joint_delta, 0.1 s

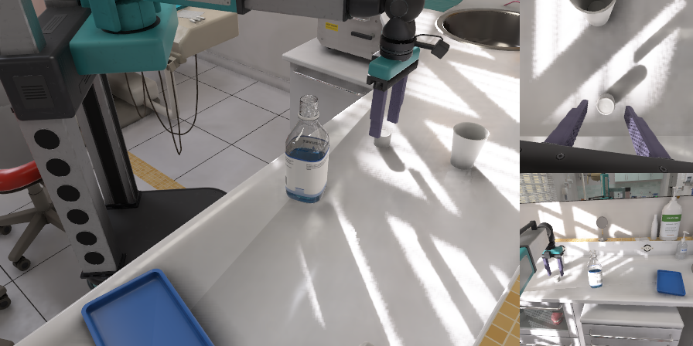R joints 33 91 211 0 -92 -168, 663 -396 53, 0 0 -100, -70 -71 0, 67. Torso joints 674. Camera 364 -1238 596, 1 79 -62, 100 -5 -4

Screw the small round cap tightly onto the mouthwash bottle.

R499480500500520501487
